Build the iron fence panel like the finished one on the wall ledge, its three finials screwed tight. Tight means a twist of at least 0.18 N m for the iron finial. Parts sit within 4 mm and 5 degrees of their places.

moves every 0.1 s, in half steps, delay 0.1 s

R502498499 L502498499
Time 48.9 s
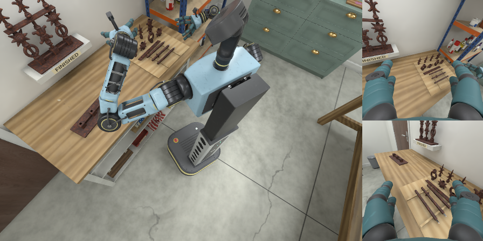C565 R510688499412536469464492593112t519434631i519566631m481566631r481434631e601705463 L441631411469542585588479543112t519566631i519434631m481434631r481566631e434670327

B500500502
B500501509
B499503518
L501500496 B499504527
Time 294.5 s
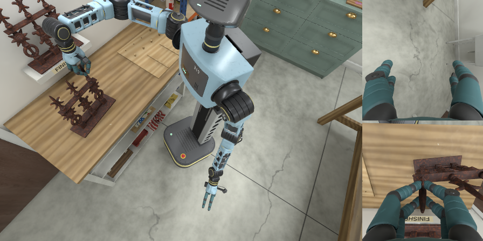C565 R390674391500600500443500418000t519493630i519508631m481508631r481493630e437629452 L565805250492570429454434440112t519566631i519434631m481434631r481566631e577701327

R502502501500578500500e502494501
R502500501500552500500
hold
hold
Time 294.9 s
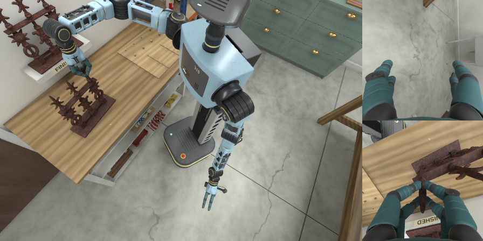C565 R390674391500600501419500441000t519493630i519508631m481508631r481493630e437628451 L565805250492570429454434440112t519566631i519434631m481434631r481566631e577701327

hold
hold
R504500501494500507500t500518491i500470480m500471480r500529481
R505500504490500514500t500506497i500489495m500489495r500511495
R507500504486500519500t500499500i500501500m500501500r500499500
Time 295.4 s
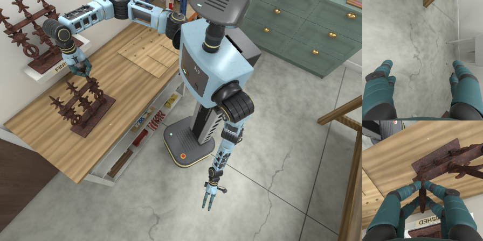C565 R390674391498600499419498442000t519493630i519508631m481508631r481492630e437628453 L565805250492570429454434440112t519566631i519434631m481434631r481566631e577701327

R507502504484500520500t500497500i500503500m500503500r500497500
R507502504484500520500t500495500i500504500m500504500r500495500
R507504504484500520500t500482500i500516499m500516499r500482500
R510504507484500520500t500474500i500530498m500530498r500474500
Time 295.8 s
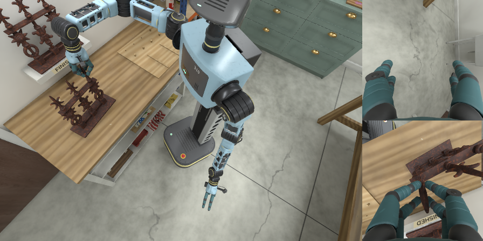C565 R391674392487599491420485443009t519488630i519513631m481513631r481488631e440629461 L565805250492570429454434440112t519566631i519434631m481434631r481566631e577701327

R514506508483500522500t500479500i500522499m500522499
R516508509483500522500t500489500i500512500m500512500
R513510512484500520500r500495500
R492508527
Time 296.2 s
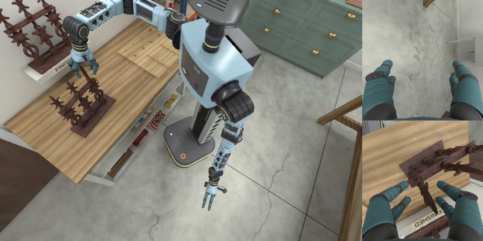C565 R392675393476595483422470445055t519465631i519536631m481536631r481465631e445631469 L565805250492570429454434440112t519566631i519434631m481434631r481566631e577701327

R475504545493500508500
R479502571
R502500586
R544500569
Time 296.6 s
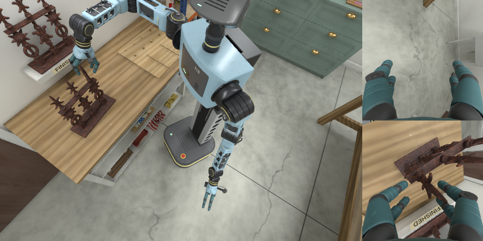C565 R389676400471593479424464446056t519464631i519537631m481537631r481464631e450633475 L565805250492570429454434440112t519566631i519434631m481434631r481566631e577701327

R576498532
R579498485i500498500
R569498449
R564500431501498498500i500496500
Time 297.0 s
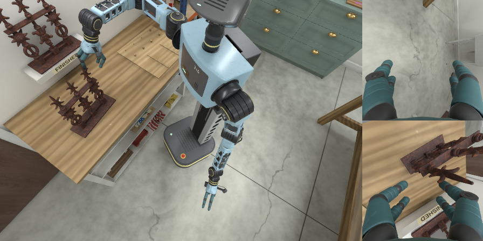C565 R399676405470593479424463446058t519464631i519538631m481537631r481464631e455633480 L565804250492570429454434440112t519566631i519434631m481434631r481566631e577701327

R560500424
R535500416e458488452
R500498415
R457498440i500501500
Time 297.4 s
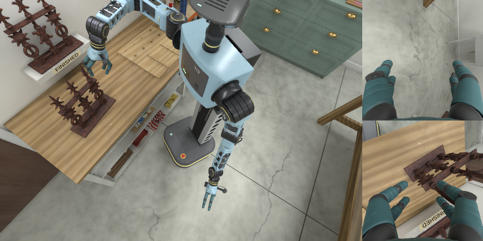C565 R406676393471593479424464446055t519464631i519535631m481535631r481464631e449632474 L565805250492570429454434440112t519566631i519434631m481434631r481566631e577700327

R429500473
R427500516
R437500552m500504500
R441500573
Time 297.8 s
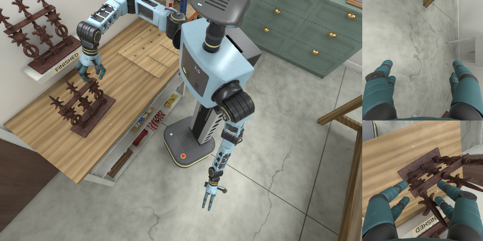C565 R396677388472594479424465445055t519464631i519536631m481534631r481464631e445632469 L565805249492570429454434440112t519566631i519434631m481434631r481566631e577700327

R446500578m500503500
R473500586
R510498586m500499500
R552498559
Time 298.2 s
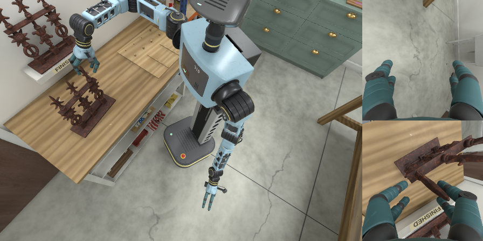C565 R389677401472593479424464446057t519464631i519537631m481538631r481464631e450633476 L565805250492570429454434440112t519566631i519434631m481434631r481566631e577700327

R579498523
R579498479m500499500
R568498447i500496499
R562500429i500496499
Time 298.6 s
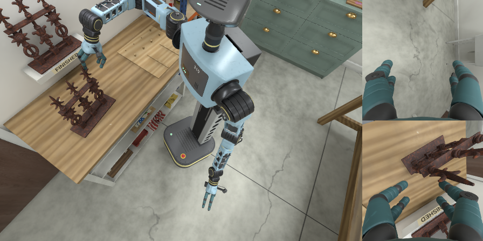C565 R399677405471593479424464446058t519464631i519538631m481537631r481464631e455633480 L565804250492570429454434440112t519566631i519434631m481434631r481566631e577700327

R558500421i500497500
R527500414i500499500e456492450
R489500416i500501500e446488434
R450498444
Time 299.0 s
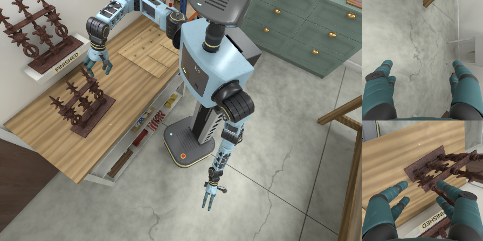C565 R406677392471593479424464446054t519464631i519534631m481535631r481464631e448632473 L565805250492570429454434440112t519566631i519434631m481434631r481566631e577700327

R426500483
R428500525
R443500554m500504500
R466498553
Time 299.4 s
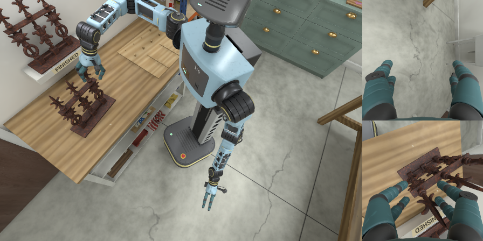C565 R396677389472594479424465445055t519464631i519536631m481534631r481464631e446632470 L565805249492570429454434440112t519566631i519434631m481434631r481566631e577700327

R483498537m500503500
hold
Rm500499500
hold
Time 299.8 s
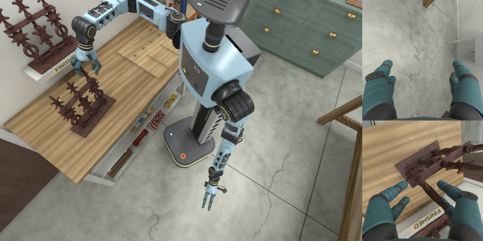C565 R392677395471593479424464446055t519464631i519536631m481539631r481464631e447632472 L565805250492570429454434440112t519566631i519434631m481434631r481566631e577700327

Rm500498500
R501498504
R483498522
R468498545
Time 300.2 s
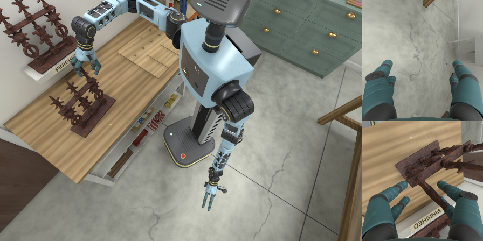C565 R392677395471593479424464446055t519464631i519536631m481537631r481464631e447632472 L565805250492570429454434440112t519566631i519434631m481434631r481566631e577700327

R488500569m500499500
R523500579
R559498555
R579498515
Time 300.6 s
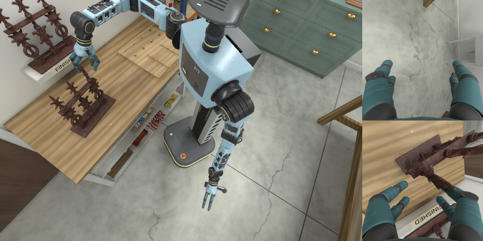C565 R391677404471593479424464446058t519464631i519538631m481537631r481464631e453633479 L564805250493570429454434440112t519566631i519434631m481434631r481566631e577700327

R577498470i500497500
R565500440
R559500426i500496500
R553500419i500498501
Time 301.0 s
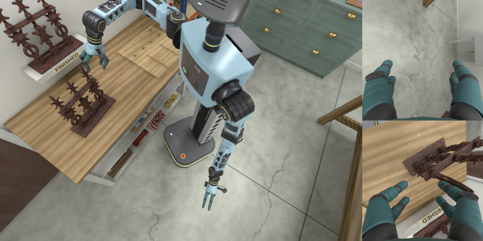C565 R402677401471593479424464446055t519464631i519536631m481537631r481464631e453633479 L565804250492570429454434440112t519566631i519434631m481434631r481566631e577700327

R520500416e455492447
R480500419i500501500e447488432
R443498452
R425498493
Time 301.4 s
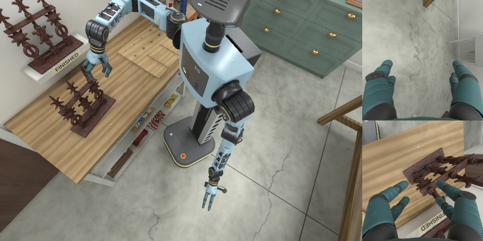C565 R404677388471593479424465446055t519464631i519535631m481533631r481464631e446632470 L565805250492570429454434440112t519566631i519434631m481434631r481566631e577701327

R430498534m500504501
R440498562
R444498578m500504500
R453500582m500502500
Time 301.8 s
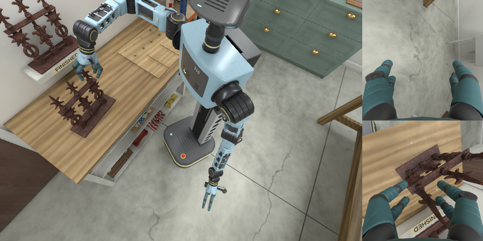C565 R393677392472594479424465445055t519464631i519536631m481537631r481464631e447632471 L565805249493570429454434440112t519566631i519434631m481434631r481566631e577701327

R488500586m500500499
R531500580m500499500
R564498544m500498500
R581498501
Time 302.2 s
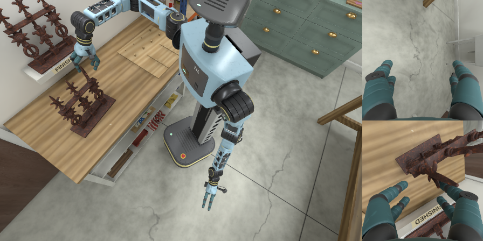C565 R391677405471593479424464446058t519464631i519538631m481537631r481464631e454633479 L564805250493570429454434440112t519566631i519434631m481434631r481566631e577701327

R577498464i500497500
R567500442i500496500
R556500422
R547500411e458490452
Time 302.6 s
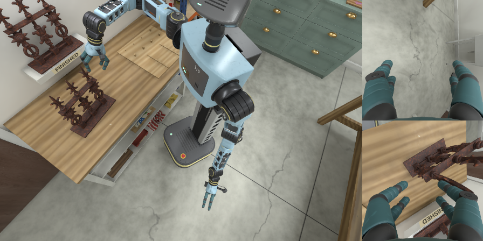C565 R403677401471593479424464446055t519464631i519535631m481536631r481464631e453633479 L565804250492570429454434440112t519566631i519434631m481434631r481566631e577701327

R511500418i500501500
R475496436501498498500i500501500
R457482461509492490500
R456468479518482480500m500503500
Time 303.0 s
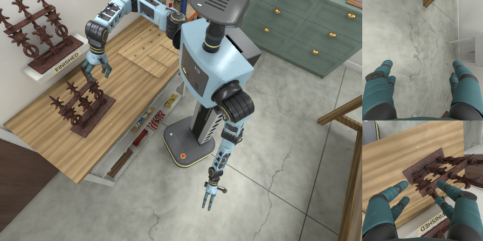C565 R404677389472594480424465445055t519464631i519535631m481533631r481464631e446632470 L565805250492570429454434440112t519566631i519434631m481434631r481566631e577701327

R450462500524476474500m500505500
R446466515527472470500
R443474523530470469500m500505500
R452480523529464471500t500506500i500494500m500494500r500506500
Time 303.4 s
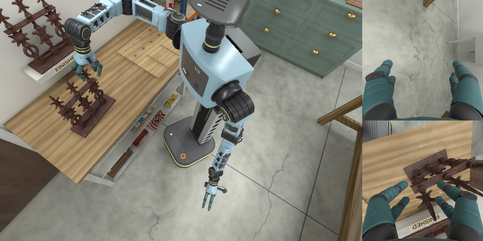C565 R395672389487599489428484433055t519464631i519536631m481536631r481464631e439629459 L565805250492570429454434440112t519566631i519434631m481434631r481566631e577701327

R468486516523436479500t500512500i500488500m500488500r500512500
R485492508514404489500t500512500i500488500m500488500r500512500
R497496503507378498500t500510500i500489500m500488500r500511500e493494481
R501498502502366501500t500506499i500489498m500489498r500511498
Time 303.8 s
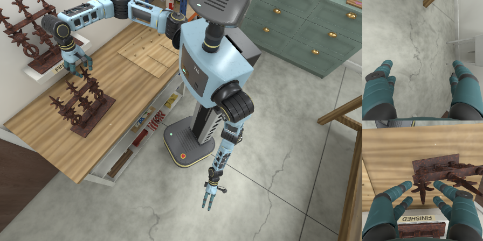C565 R390670391500600499456499410034t519476631i519525631m481527631r481474631e437628451 L565805250493570429454434440112t519566631i519434631m481434631r481566631e577701327

R501498502499360502500t500503500i500496500m500496500r500504500
R502500501500358500500t500508498i500488497m500489497r500512497
R502500501500358500500t500516495i500478491m500478492r500522491
R502500501500358500500t500499501i500503501m500501501r500498501e502498501
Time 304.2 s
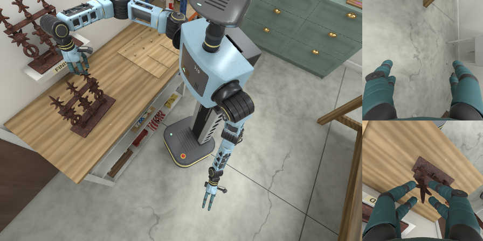C565 R390670391501600500530499404015t519484630i519514630m481516629r481485630e436628451 L565805250492570429454434440112t519566631i519434631m481434631r481566631e577700327

R502498501499358502500m500508503
R504498501499364502500
R504498501499400502500t500496501
R502498501500442500500
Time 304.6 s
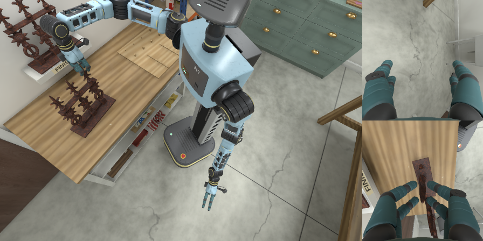C565 R390670391500600500587500450021t519481631i519519631m481518631r481482631e437628451 L565805250492570429454434440112t519566631i519434631m481434631r481566631e577701327

R502500501i500501500
hold
hold
hold
